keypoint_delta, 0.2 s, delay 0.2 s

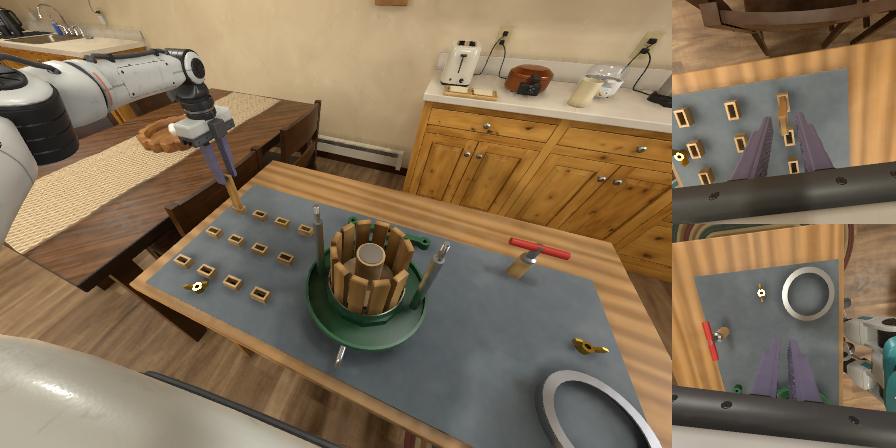R 406 207 118, 0 100 0, -61 0 -79, 12. L -308 376 554, 0 100 0, 40 0 92, 32. Base. Head 17 46. Camera 521, 0 72 70, 100 0 0

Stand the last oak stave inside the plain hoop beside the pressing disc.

R500500500 L500518499500499501500499501
